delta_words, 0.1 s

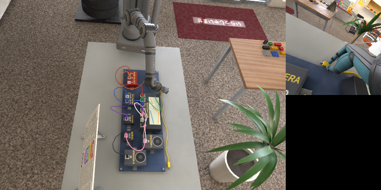R 270 1161 743, 5 95 30, 98 1 -20, 3, tips 12 22 104, 15 38 103, 5 37 60. Base. Camera 1184, 9 85 52, 99 -11 0

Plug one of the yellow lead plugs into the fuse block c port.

R right 3 down 11 away 3 tipright 1 close 3t501512498i501497499m500500499 B500500500
